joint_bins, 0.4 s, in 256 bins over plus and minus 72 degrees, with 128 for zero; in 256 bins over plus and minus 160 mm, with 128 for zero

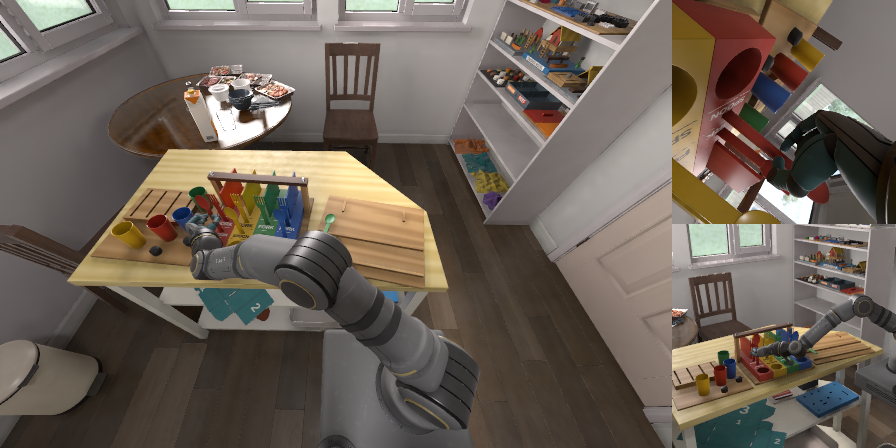R joints -58 50 9 80 -129 45 51, 463 519 125, 98 -11 -18, 11 99 -3, 3, tips 15 27 91, 15 49 92, 5 37 54. Torso joints 478. Base. Head 0 52. Camera 15 160 643, 62 0 -78, 0 -100 0

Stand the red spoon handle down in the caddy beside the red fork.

128 129 128 128 127 128 129 0 128 128 128 128 128 128 128 128 128 128 128 128 128 128 128
